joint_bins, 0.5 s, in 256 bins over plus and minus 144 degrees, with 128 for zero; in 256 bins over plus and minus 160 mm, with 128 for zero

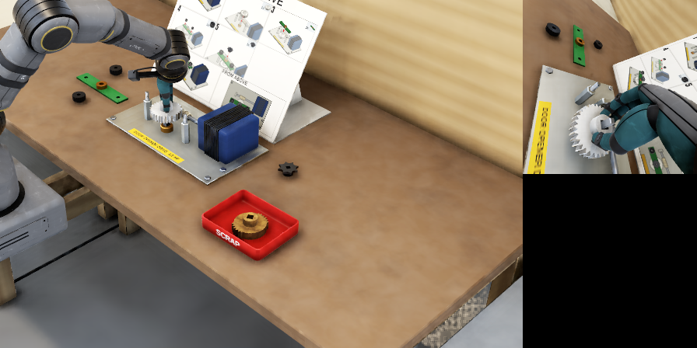R joints 50 32 46 105 20 37 -78, 505 11 76, -1 2 -100, 61 79 1, 21, tips 13 22 104, 20 56 106, 5 55 105. Torso joints 536. Base. Camera -466 -1299 1058, 56 58 -58, 73 -68 2

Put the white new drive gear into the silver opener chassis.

128 130 128 128 127 127 127 19 128 128 128 128 128 128 128 128 128 128 128 128 128
